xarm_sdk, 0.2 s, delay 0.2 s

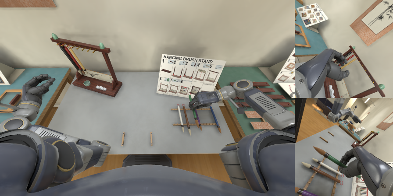R 372 -281 142, -1 29 -96, -1 96 29, 11, tips 15 34 124, 23 60 125, 6 60 126, -10 42 59, -22 41 53. L 439 481 320, 89 -46 -3, -46 -89 -1, 22, tips 15 -28 125, 24 -65 125, 6 -65 126, -10 -40 66, -22 -39 60. Base. Head 0 57. Camera 102 -1 674, 54 0 -84, 0 -100 0
right.set_servo_cartesian([371.6, -280.7, 142.3, 163.0, -0.3, -179.6])
right.set_gripper_position(94)
right.move_thumb(15.1, 34.5, 124.3)
right.move_index(23.2, 60.2, 125.3)
right.move_middle(6.4, 59.9, 125.8)
right.move_ring(-10.0, 41.9, 58.8)
right.move_little(-21.7, 41.1, 53.3)
left.set_servo_cartesian([439.1, 481.0, 320.0, -166.6, -87.9, -40.8])
left.set_gripper_position(194)
left.move_thumb(15.0, -28.2, 124.8)
left.move_index(23.9, -64.9, 125.5)
left.move_middle(6.4, -65.5, 125.6)
left.move_ring(-10.0, -40.0, 66.2)
left.move_little(-21.7, -39.0, 59.7)
base.move(0.0, 0.0, 0.0)
head.move(0.1, 57.3)

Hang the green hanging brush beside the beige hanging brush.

right.set_servo_cartesian([371.3, -282.9, 141.7, 162.9, -0.3, -179.6])
right.set_gripper_position(0)
right.move_thumb(16.0, 40.5, 123.2)
right.move_index(23.0, 57.9, 124.9)
right.move_middle(6.4, 55.0, 123.8)
right.move_ring(-10.4, 41.4, 59.4)
right.move_little(-20.8, 40.2, 53.8)
left.set_servo_cartesian([438.7, 478.8, 321.3, -163.4, -87.9, -44.0])
left.set_gripper_position(196)
left.move_thumb(14.9, -28.3, 124.8)
left.move_index(23.8, -64.6, 125.4)
left.move_middle(6.3, -65.5, 125.6)
left.move_ring(-10.1, -40.0, 65.7)
left.move_little(-21.3, -39.4, 59.4)
base.move(5.7, 20.2, 0.1)
